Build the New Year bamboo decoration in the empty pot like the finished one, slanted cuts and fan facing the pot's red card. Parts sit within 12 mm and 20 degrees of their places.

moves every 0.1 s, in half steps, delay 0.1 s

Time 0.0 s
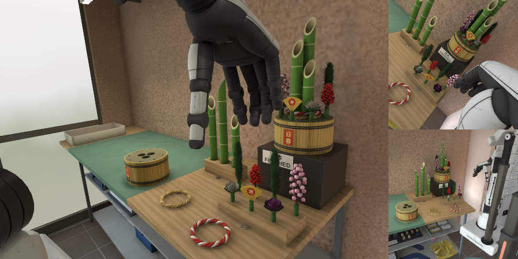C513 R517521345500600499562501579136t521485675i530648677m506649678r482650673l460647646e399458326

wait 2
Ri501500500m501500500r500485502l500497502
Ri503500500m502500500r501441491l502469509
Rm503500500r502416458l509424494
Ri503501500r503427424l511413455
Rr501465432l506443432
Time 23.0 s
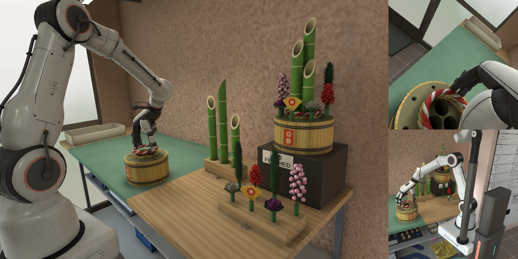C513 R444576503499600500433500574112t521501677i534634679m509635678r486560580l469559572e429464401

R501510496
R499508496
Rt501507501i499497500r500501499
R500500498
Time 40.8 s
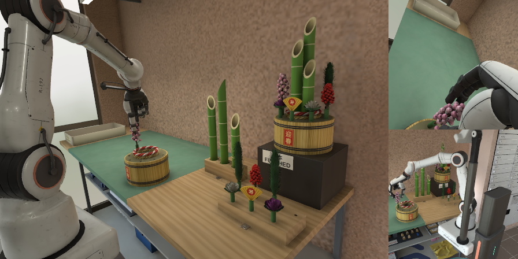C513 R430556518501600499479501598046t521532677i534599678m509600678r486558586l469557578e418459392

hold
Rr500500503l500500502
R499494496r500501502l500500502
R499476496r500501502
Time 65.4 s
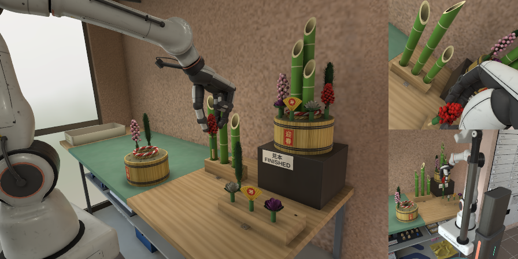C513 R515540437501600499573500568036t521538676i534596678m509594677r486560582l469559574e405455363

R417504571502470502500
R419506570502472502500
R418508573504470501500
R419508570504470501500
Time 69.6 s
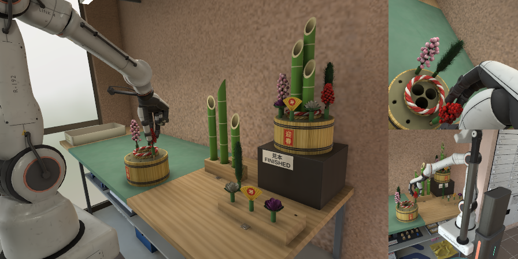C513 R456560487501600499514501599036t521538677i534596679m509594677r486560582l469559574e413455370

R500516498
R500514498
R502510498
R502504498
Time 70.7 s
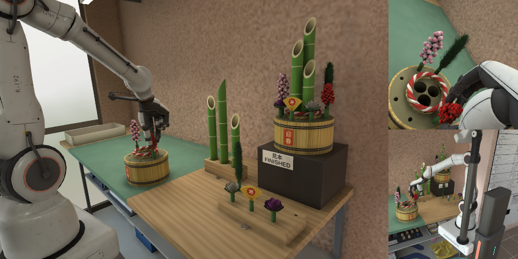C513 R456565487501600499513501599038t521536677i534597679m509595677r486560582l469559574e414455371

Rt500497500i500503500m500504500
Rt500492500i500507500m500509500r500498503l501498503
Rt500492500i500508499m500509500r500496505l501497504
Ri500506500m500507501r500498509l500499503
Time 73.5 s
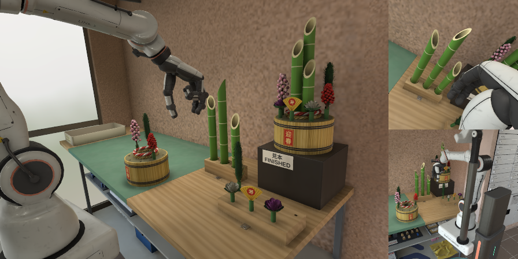C513 R497530449501600505587497550066t521523677i534610678m509610678r486557594l470556585e398457353

R564542428495538495500
R560552428495538495500
R559562431493540497500
R557570437493538497500
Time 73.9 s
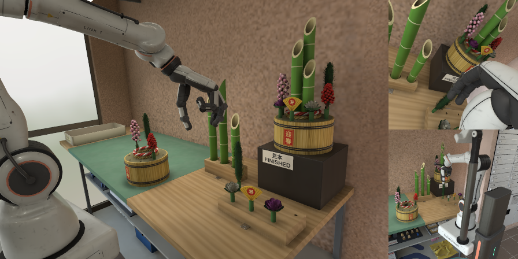C513 R510540434504600503597496523066t521523677i534610678m509610678r486557594l470556585e398457355

R554580443496538499500
R550590454496538501500
R547594465496538503500
R543596477497538505500
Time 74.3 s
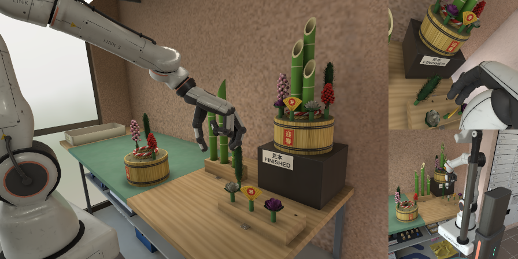C513 R522557423503600500600497495066t521523677i534610678m509610678r486557594l470556585e406455363

R541594490499536504500
R532584497500528502500
R516564502500518500500
R506540501
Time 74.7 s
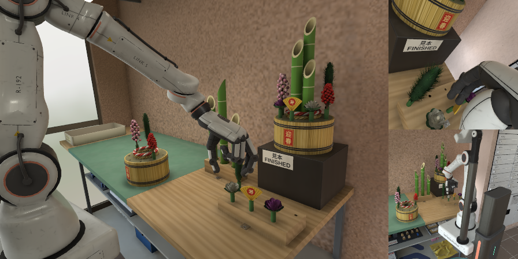C513 R530575421499600500596501472066t521523677i534610678m509610678r486557594l470556585e423456374

R500516500500502498500
R498504498
hold
hold
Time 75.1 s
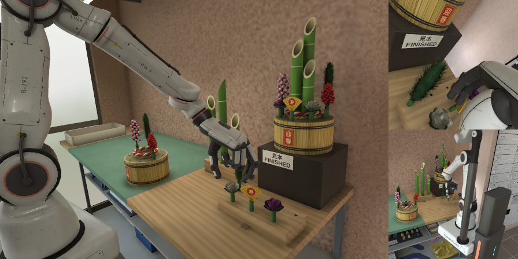C513 R530578421500600500595500470066t521523677i534610678m509610678r486557594l470556585e426457377

R500500500
hold
R501508504
R499518506
R499534504
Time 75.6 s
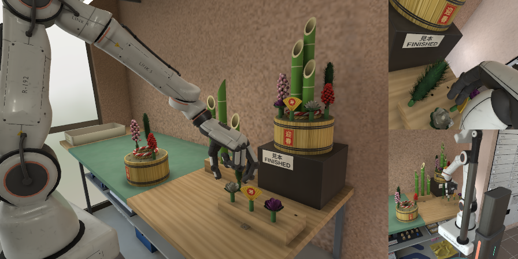C513 R530580421500600500595500470066t521523677i534610678m509610678r486557594l470556585e427457377

R498544500t500504500i500496500m500497500
R500538500t500510500i500491500m500491500
R500526500t500513500i500487500m500488500
R498512498t500511500i500489500m500488500
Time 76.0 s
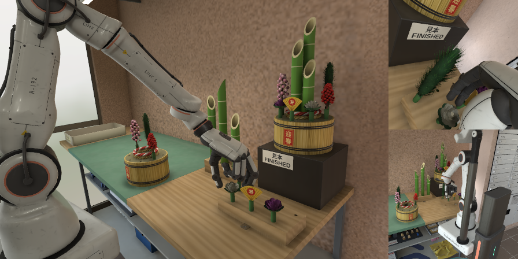C513 R531588422500600500595500470054t521529677i534604678m509605678r486557594l470556585e431459381

R498508498t501502499i499497499m500498499r500500499l500500499
Rt501504499i499499499m500499499r500500496l500500496
Rt501505499l501500496
Rt500506500i500497500m500497500r500500496l501501496
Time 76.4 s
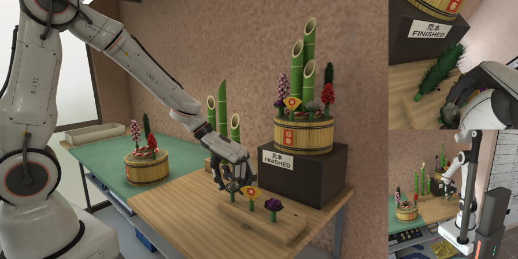C513 R530589422500600500595500470044t521534676i533599678m509600678r486557592l470556583e433459381

Rr500500496l501501496
Rt500505499r500500496
Rr500501496l500501497
Rm500498499r500501496l500501497
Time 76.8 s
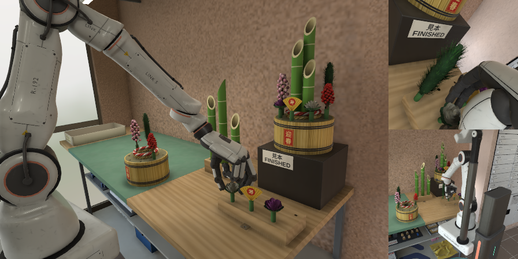C513 R530589422500600500595500470042t521535676i534598678m509599678r486557587l470557578e432459381

hold
Rt500505499i500497499m500497499r499501497l500501497
hold
R500498498
R500494498r500502499
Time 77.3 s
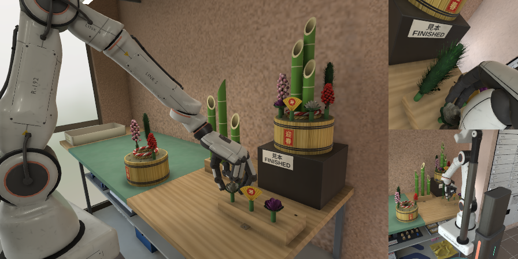C513 R530589422500600500595500470041t521535676i534597678m509598678r486558582l469559574e433459381

R500490498
R498486500
R498480500
R500474500
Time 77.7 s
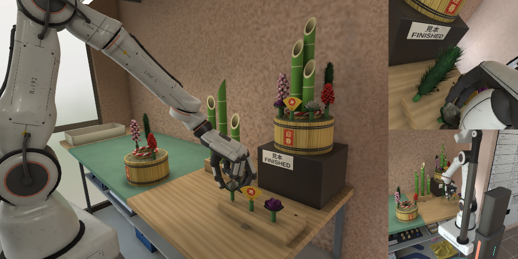C513 R530587422500600500595500470041t521536676i534597678m509598678r486560582l469559574e432459381

R500464498
R498454498
R488450504498504500500
R471454510498508500500
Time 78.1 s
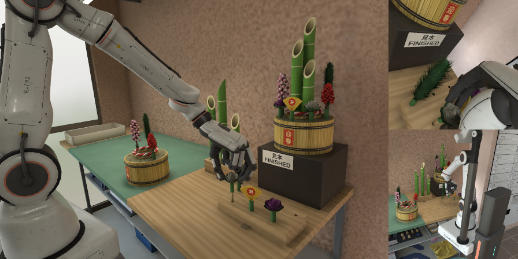C513 R530579422500600500595500469040t521536676i534597678m509598678r486560582l469559574e428457378

R449460522498510500500
R428464531498514502500
R413468541498516502500
R408474546500516502500
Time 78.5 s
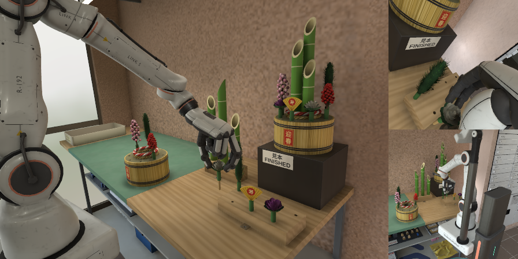C513 R518570427501600499592499461040t521536676i534597677m509598678r486560582l469559574e421456375

R406478548500514502500
R410480546501514504500
R408480548501512504500
R408482550499512504500
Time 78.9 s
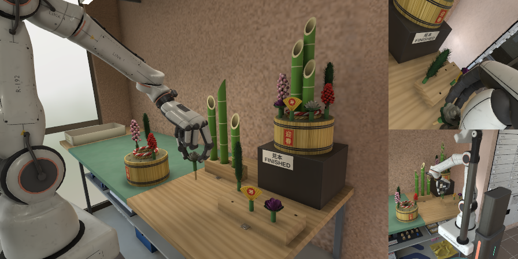C513 R498565438501600500587499451040t521536676i534597677m509598677r486560582l469559574e416455373

R411482552499510504500
R411484554501510504500
R411482554501510504500
R411482554501510504500
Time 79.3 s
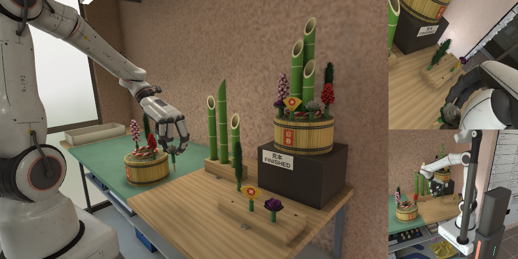C513 R479561449501600500583499444040t521536676i534597677m509598677r486560582l469559574e415456375

R415482557500510502500
R418484559498510502500
R418486563499510504500
R420488564501512504500
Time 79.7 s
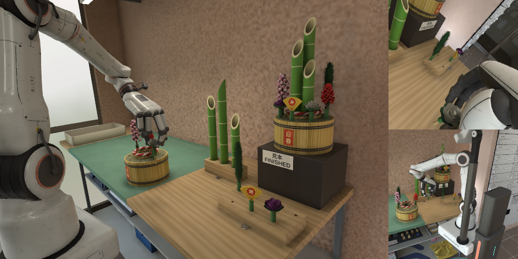C513 R461557462502600499578498437040t521536676i534597677m509598677r486560582l469559574e415457383

R425490568501514504500
R432494571500514502500
R445504565502514502500
R463514552502512502500
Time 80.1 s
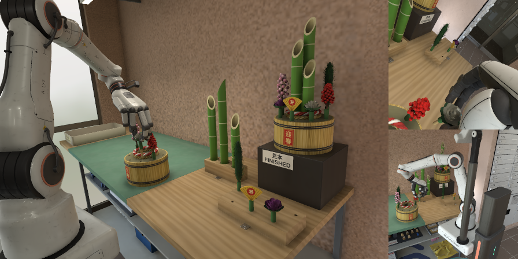C513 R445556477501600499571498430040t521536676i534597677m509598677r486560582l469559574e413461397

R483520535502508502500
R494526517
R498524502
hold
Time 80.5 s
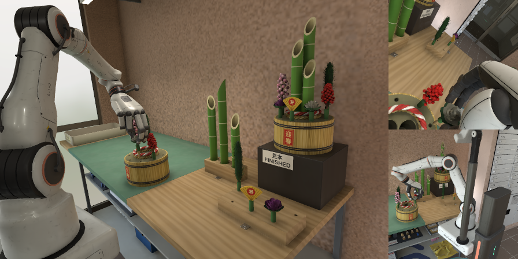C513 R441561484501600499567499426040t521536676i534597677m509598677r486560582l469559574e412465407

R502500498
hold
hold
R502502502
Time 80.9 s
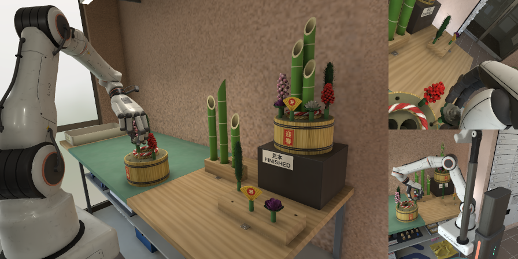C513 R442561484501600500567499426040t521536676i534597677m509598677r486560582l469559574e412465407

R503504504
R502504502
R502504500
R502504498
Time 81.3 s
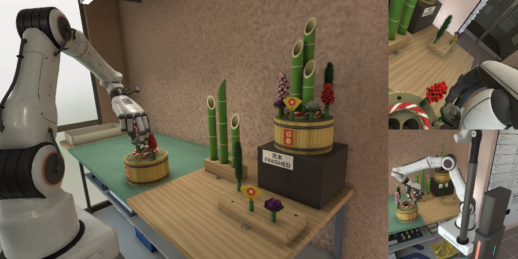C513 R442562485501600500567499426040t521536676i534597677m509598677r486560582l469559574e412466408

R500506498
R499504496
hold
hold
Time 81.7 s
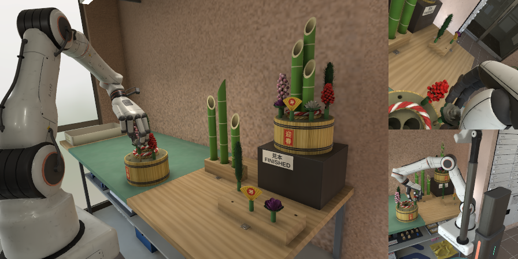C513 R442564485501600500567499426040t521536676i534597677m509598677r486560582l469559574e412466409

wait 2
R502504500498500500500
R502512500496500501500
R502520500
R502522498
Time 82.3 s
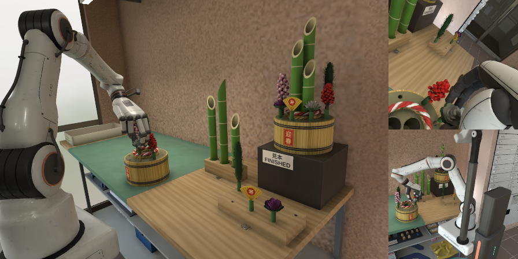C513 R442565485500600498567498426040t521536676i534597677m509598677r486560582l469559574e413467410

R501522496
R500522498
R500518498
R500510498
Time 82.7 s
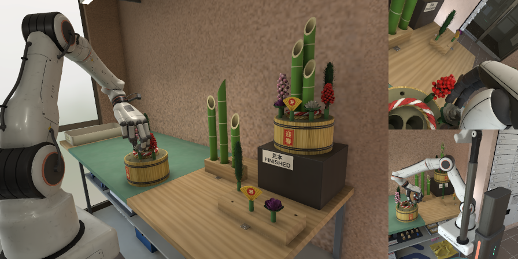C513 R442570485500600498567498426040t521536676i534597677m509598677r486560582l469559574e413468412

R499504496
hold
R502498498t501505499i500499500
hold
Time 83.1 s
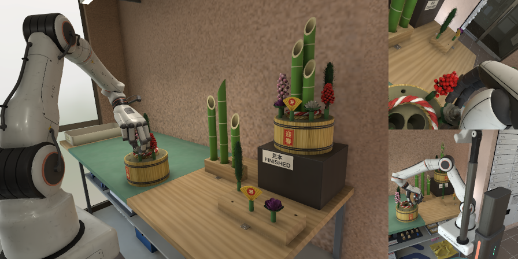C513 R442572485500600498567498426040t521536676i534597677m509598677r486560582l469559574e413468413

hold
Ri500498500
Rt500502500i500499500m500499500
Rt499500500i500500499m500499500
Rt500499500i500501500m500501500
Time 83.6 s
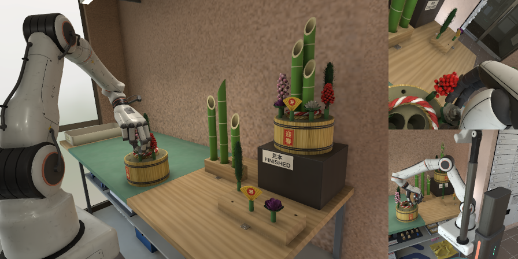C513 R442572485500600498567498426040t521536676i534597678m509598678r486560582l469559574e413468413

Rt500498500i500502500m500502500
Rt500498500i500503501m500503500
Rt500497500i500503500m500503500
Rt500493500i500508500m500507500r500498503l500499502
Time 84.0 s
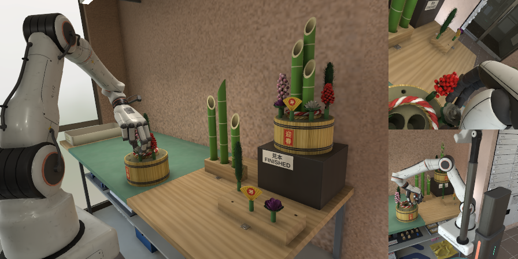C513 R442572485500600498567498426045t521534676i534599678m509600678r486560582l469559574e413468413

Rt500493500r500496505l500500505
Rr500498509l500499505
Rr500499507l500499505
Rt501498500r500501505
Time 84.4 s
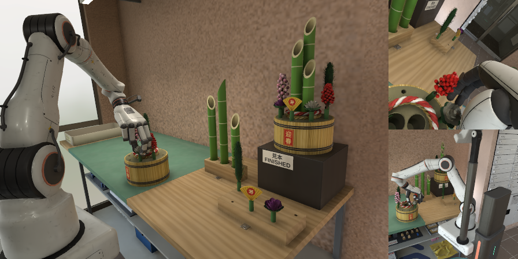C513 R442572485500600498567498426058t521527676i534607678m509607678r486557589l469558579e413468413

Rr500500503l500500502
R500486498r500500503l501500502
R500464498l501500502
R499446496
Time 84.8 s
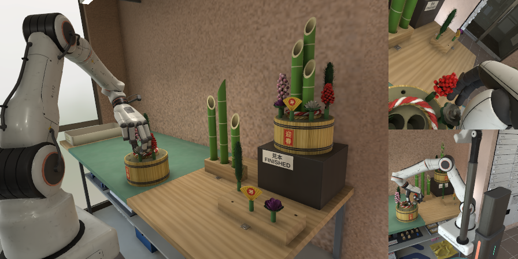C513 R442570485500600498567498426060t521526676i534607678m509607678r486557593l469557582e413468413

R501442496l500499501
R510450488498500502500t500497500i499503500m500503500l500499501
R526462472496496503500
R548474453497494505500i500503500l501499501
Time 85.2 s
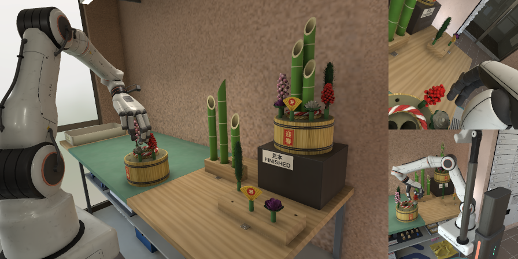C513 R444559484499600497568498426062t521524676i534608678m509608678r486557594l469556583e413466408

R566482438499494504500
R579488430498492502500
R582494425496492501500
R582500427496494501500
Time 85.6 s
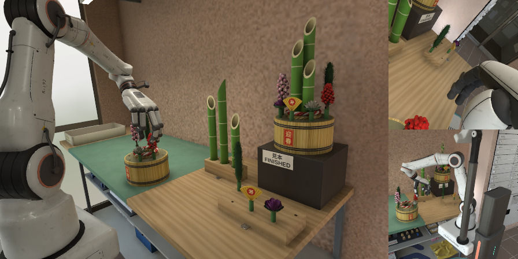C513 R458556470496600496572500431066t521523676i534610678m509610678r486557594l470555584e416461397

R586504427498496500500
R586508427500496498500
R586510427499494496500
R585512429
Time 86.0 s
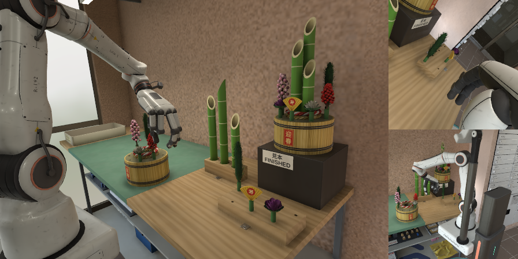C513 R476557454495600495575500433066t521523676i534610678m509610678r486557594l470555584e418457386

R587512429500496498500
R587514431500496498500
R589514430499496496500
R587516433501494496500
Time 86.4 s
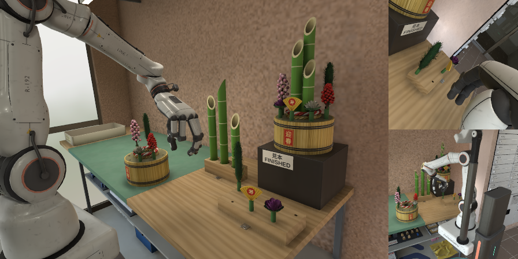C513 R494560439495600495577501436066t521523676i534610678m509610678r486557594l470555584e419456379

R587516435502494498500
R587514435502494498500
R589514434503494495500
R589516432503494495500
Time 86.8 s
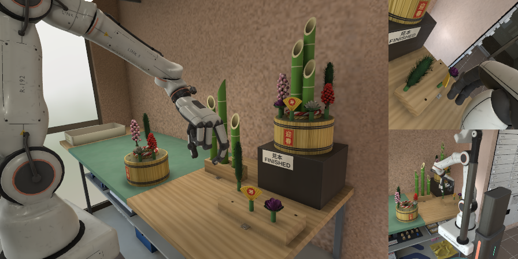C513 R513564425495600497580502440066t521523676i534610678m509610678r486557594l470555584e420456376

R589514434503494495500
R589512434501492496500
R589514432501492494500
R589516430503490493500
